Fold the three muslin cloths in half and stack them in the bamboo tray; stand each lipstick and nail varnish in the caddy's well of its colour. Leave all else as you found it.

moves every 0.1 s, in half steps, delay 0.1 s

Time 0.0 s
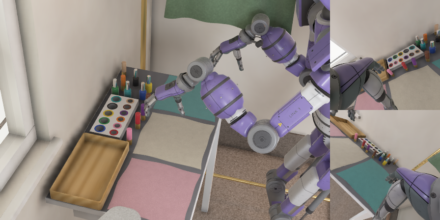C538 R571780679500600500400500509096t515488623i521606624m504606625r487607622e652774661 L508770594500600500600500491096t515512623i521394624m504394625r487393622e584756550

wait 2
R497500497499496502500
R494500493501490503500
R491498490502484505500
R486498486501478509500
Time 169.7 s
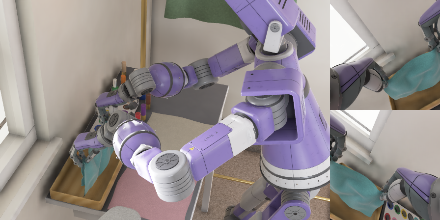C538 R458773580491600502404491526000t516539626i523551626m504550625r487547622e540749621 L448772535492600502596509475000t515451622i521438625m504434625r488440622e508710461

R545480487498500493500 L545480487498500493500e514484480
R548484486499500491500 L545484487498500493500e515482478
R548488486499500491500 L548488486498500493500
R545494487498500493500e505502508 L547496488498500493500
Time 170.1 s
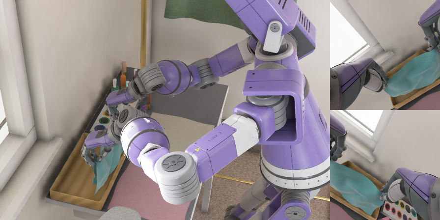C538 R469768577497600501403497526000t516539626i523551626m504550625r487547622e541750622 L459768532497600501597503474000t515451622i521438625m504434625r488440622e511707456

R544502487e504496519 L545500487
R538508489e507500515 L538508489499500497500
R533514491 L531514491
R524514494 L524516494
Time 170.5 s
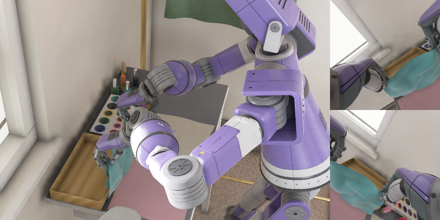C538 R478769574499600500403499526000t516539626i523551626m504550625r487547622e542750625 L468769530499600500597501475000t515451622i521438625m504434625r488440622e515706452

R515512495 L517512496
R507506498
R503502499
hold
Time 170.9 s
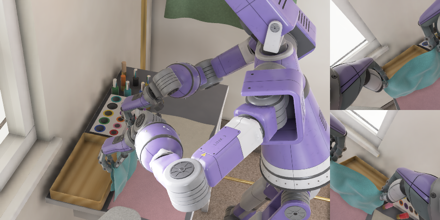C538 R481771574499600500403499526000t516539626i523551626m504550625r487547622e544752625 L471771529500600500597500475000t515451622i521438625m504434625r488440622e517707451

hold
hold
R500506500 L500508500
R499514502 L500516500
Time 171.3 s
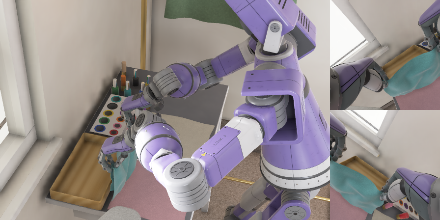C538 R481771573499600500403499526000t516539626i523551626m504550625r487547622e544752625 L471771529500600500597500475000t515451622i521438625m504434625r488440622e516707451

R499524502499500497500 L497524501
R497528503 L493528502
R493530502500500500500 L488530504502502501500
R488532504501500503500 L485532505501502503500
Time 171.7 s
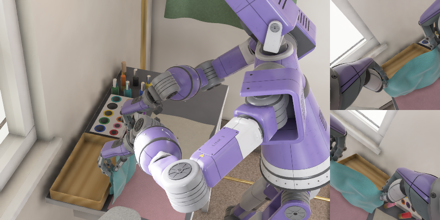C538 R480776574500600500403500526000t516539626i523551626m504550625r487547622e546753625 L470776529500600500597500474000t515451622i521438625m504434625r488440622e516709452

R481528504502500505500 L481528506502500505500
R474526507502500507500 L474526507502500507500
R469524508502500507500 L469524508502500507500
R466524511502500507500 L467524509502500507500
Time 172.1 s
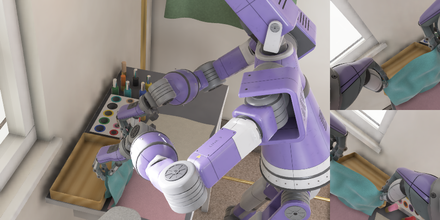C538 R476781575497600501403497526000t516539626i523551626m504550625r487547622e547754625 L465782531496600501596504474000t515451622i521438625m504434625r488440622e515712454

R467524509501500509500 L467524509502500507500e487510517
R469524508501500509500 L469524508503500508500e487510517
R471524508502500507500e497498503 L471524508503500510500
R471524508502500507500e496496500 L471526508502500507500
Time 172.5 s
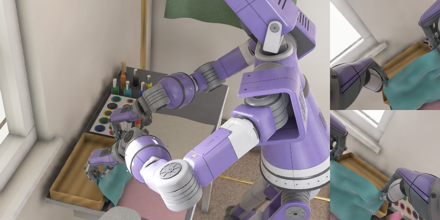C538 R469787577492600502404492526000t516539626i523551626m504550625r487547622e547755625 L458787532491600503596509474000t515451622i521438625m504434625r488440622e512714458

R471524508502500507500e499496497 L471524508502500507500
R471526508502500507500e500500496 L471526508502500507500
R471524508502500507500 L472524506502500507500
R471526508 L471524508
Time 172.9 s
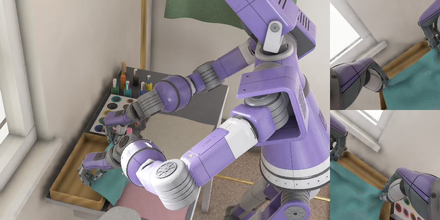C538 R462792579487599503404487525000t516539626i523551626m504550625r487547622e546754624 L452792534487599503596514474000t515451622i521438625m504434625r488440622e510718461

R471524508500500504500 L471524508502500505500
R471524508500500504500 L471526508
R471524508500500504500 L472526506500498504500
R471526508500500504500 L471526508500500504500
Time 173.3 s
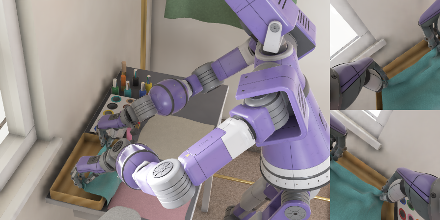C538 R456797580484599504405484525000t516539626i523551626m504550625r487547622e545754622 L446797536484599505595517474000t515451622i521438625m504434625r488440622e509721465

R473528509 L472528506
R474528507501500503500 L472526506501500503500
R479524505501500503500 L478524507
R483522504 L483522504
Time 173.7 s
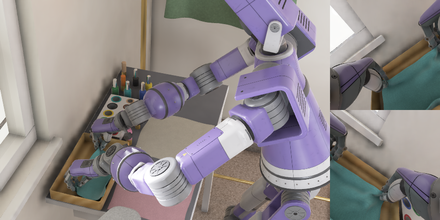C538 R450803582483598505405482525000t516539626i523551626m504550625r487547622e543753619 L440803537482598505595519474000t515451622i521438625m504434625r488440622e507725470

R488518504 L488516504
R493514502 L491512501
R497506501
hold
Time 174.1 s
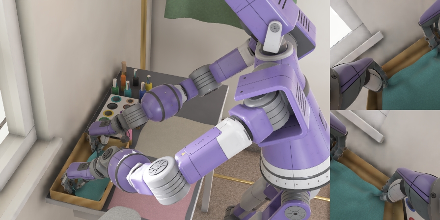C538 R448806582482598505405481525000t516539626i523551626m504549625r487547622e542753617 L438806538482598505595519474000t515451622i521438625m504434625r488440622e506727473

hold
Rt501519493i497489496m500497499r500501500 Lt502494497i499507498r500499500
R500500500t500507497i498499499m500505500r500507500 Lt501505500i499502499r500497500
Rt499494498i499510500m500513500r499515500 L500498500t501517502i500498500m500500501r500495500
R497498501t500489499i499513500r500516500 Lt501520503i500496501r500495500
